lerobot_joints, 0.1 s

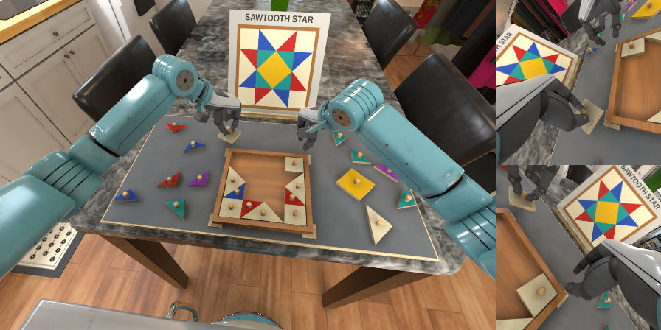R joints 57 22 -52 92 33 -76 32, 570 -86 982, 1 1 -100, 95 32 1, 11, tips 15 29 124, 16 65 126, 7 44 74. L joints 56 23 -41 82 53 -73 -9, 585 124 987, 1 0 -100, -73 69 -1, 1, tips 15 -36 124, 16 -58 125, 7 -44 65. Torso joints 367. Base. Camera 124 10 1417, 62 8 -78, 13 -99 0
{"right_j1.pos": 56.7, "right_j2.pos": 21.8, "right_j3.pos": -52.2, "right_j4.pos": 91.7, "right_j5.pos": 33.3, "right_j6.pos": -76.5, "right_j7.pos": 32.4, "right_grip.pos": 11, "right_thumb_x.pos": 15.1, "right_thumb_y.pos": 28.9, "right_thumb_z.pos": 124.0, "right_index_x.pos": 15.8, "right_index_y.pos": 65.3, "right_index_z.pos": 125.9, "right_middle_x.pos": 6.6, "right_middle_y.pos": 43.6, "right_middle_z.pos": 74.0, "left_j1.pos": 56.0, "left_j2.pos": 23.2, "left_j3.pos": -41.0, "left_j4.pos": 81.6, "left_j5.pos": 52.9, "left_j6.pos": -72.8, "left_j7.pos": -8.6, "left_grip.pos": 1, "left_thumb_x.pos": 15.2, "left_thumb_y.pos": -35.7, "left_thumb_z.pos": 123.9, "left_index_x.pos": 15.8, "left_index_y.pos": -58.3, "left_index_z.pos": 125.1, "left_middle_x.pos": 6.6, "left_middle_y.pos": -44.5, "left_middle_z.pos": 65.1, "t1.pos": 367.2, "forward.pos": 0.0, "left.pos": 0.0, "turn_left.pos": 0.0}

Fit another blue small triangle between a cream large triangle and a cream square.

{"right_j1.pos": 61.1, "right_j2.pos": 20.0, "right_j3.pos": -51.5, "right_j4.pos": 78.4, "right_j5.pos": 39.3, "right_j6.pos": -69.6, "right_j7.pos": 21.8, "right_grip.pos": 11, "right_thumb_x.pos": 14.4, "right_thumb_y.pos": 28.2, "right_thumb_z.pos": 124.0, "right_index_x.pos": 15.9, "right_index_y.pos": 65.6, "right_index_z.pos": 125.9, "right_middle_x.pos": 6.6, "right_middle_y.pos": 43.7, "right_middle_z.pos": 74.2, "left_j1.pos": 51.4, "left_j2.pos": 23.4, "left_j3.pos": -42.2, "left_j4.pos": 93.8, "left_j5.pos": 41.5, "left_j6.pos": -76.4, "left_j7.pos": 10.7, "left_grip.pos": 0, "left_thumb_x.pos": 16.2, "left_thumb_y.pos": -44.7, "left_thumb_z.pos": 120.9, "left_index_x.pos": 17.8, "left_index_y.pos": -49.3, "left_index_z.pos": 122.1, "left_middle_x.pos": 6.5, "left_middle_y.pos": -44.5, "left_middle_z.pos": 64.2, "t1.pos": 367.7, "forward.pos": -0.2, "left.pos": 0.1, "turn_left.pos": 0.0}
